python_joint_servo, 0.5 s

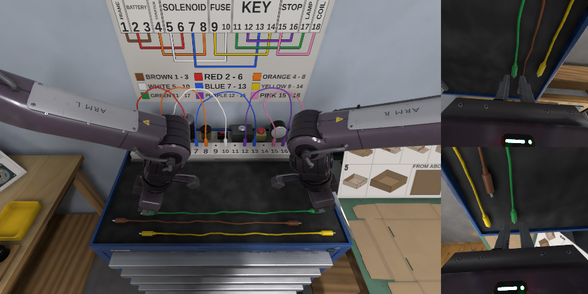R joints 112 34 -131 109 -78 0 -112, 441 -272 45, 1 -38 -93, 100 3 0, 18. L joints 113 20 -131 107 -75 9 -99, 433 199 46, -1 37 -93, -100 -2 0, 18. Torso joints 832. Base. Head 0 46. Camera 138 -1 584, 70 0 -72, 0 -100 0
right.servo_j([1.960, 0.587, -2.291, 1.904, -1.364, 0.006, -1.961])
right.gripper.move(0.018)
left.servo_j([1.969, 0.348, -2.280, 1.873, -1.316, 0.150, -1.736])
left.gripper.move(0.018)
torso.move(0.832)
base.move(0.000, 0.000, 0.000)
head.move(0.002, 0.797)

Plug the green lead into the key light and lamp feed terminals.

right.servo_j([1.957, 0.582, -2.288, 1.904, -1.364, 0.006, -1.955])
left.servo_j([1.969, 0.352, -2.282, 1.876, -1.315, 0.146, -1.737])
